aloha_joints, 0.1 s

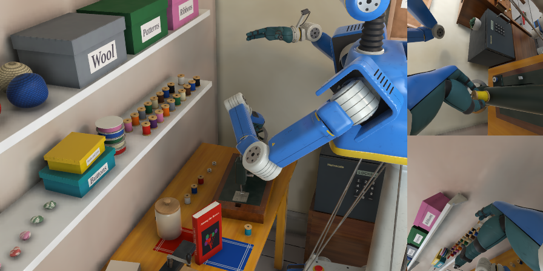R joints -15 52 37 144 89 -40 91, 420 -245 1279, 32 94 7, 94 -31 -12, 96, tips 15 -12 123, 21 106 124, 4 106 125. L joints 45 12 -52 88 74 -68 -83, 445 -175 899, 29 -33 -90, 74 67 -1, 10, tips 15 -29 124, 15 -62 126, 7 -45 63. Torso joints 664. Camera 141 1364 1761, 27 -83 -49, -96 -29 -3
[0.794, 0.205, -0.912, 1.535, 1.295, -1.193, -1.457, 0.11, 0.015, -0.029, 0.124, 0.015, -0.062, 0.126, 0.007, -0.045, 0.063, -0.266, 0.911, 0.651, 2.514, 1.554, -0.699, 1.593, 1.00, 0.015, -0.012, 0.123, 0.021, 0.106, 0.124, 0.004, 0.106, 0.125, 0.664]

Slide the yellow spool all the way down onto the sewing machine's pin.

[0.789, 0.204, -0.915, 1.529, 1.294, -1.188, -1.463, 0.00, 0.016, -0.037, 0.122, 0.017, -0.054, 0.123, 0.007, -0.045, 0.063, -0.266, 0.911, 0.651, 2.514, 1.554, -0.699, 1.593, 1.00, 0.015, -0.012, 0.123, 0.021, 0.106, 0.124, 0.004, 0.106, 0.125, 0.664]
